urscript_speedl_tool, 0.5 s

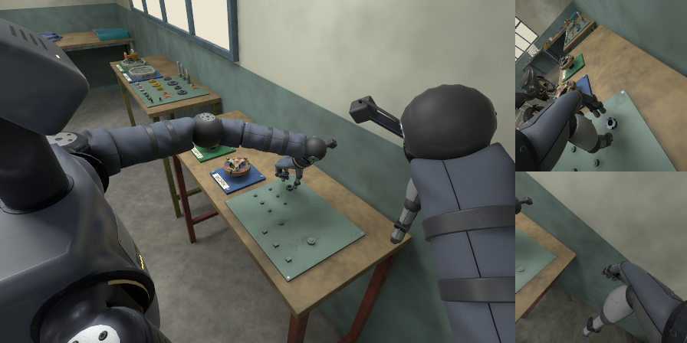R 248 316 304, 0 100 0, 83 0 56, 96, tips 15 -12 123, 21 106 124, 4 106 125, -13 107 122, -28 104 102. L 115 631 792, 0 100 1, 58 0 -82, 39, tips 15 -20 124, 24 -74 125, 6 -74 125, -10 -40 66, -21 -39 60. Base. Camera 672, 0 60 80, 100 0 0

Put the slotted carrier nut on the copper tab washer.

speedl(in_tool([0.000, 0.000, 0.000, 0.00, 0.00, 0.00]), a=5) # right
rq_move(0) # right
set_thumb([0.000, 0.000, 0.000]) # right
set_index([0.000, 0.000, 0.000]) # right
set_middle([0.000, 0.000, 0.000]) # right
set_ring([0.000, 0.000, 0.000]) # right
set_little([0.000, 0.000, 0.000]) # right
speedl(in_tool([0.007, -0.009, 0.039, -0.02, -0.01, 0.00]), a=5) # left
rq_move(152) # left
set_thumb([0.000, 0.000, 0.000]) # left
set_index([0.000, 0.000, 0.000]) # left
set_middle([0.000, 0.000, 0.000]) # left
set_ring([0.000, 0.000, 0.000]) # left
set_little([0.000, 0.000, 0.000]) # left
set_base([0.000, 0.000, 0.000])
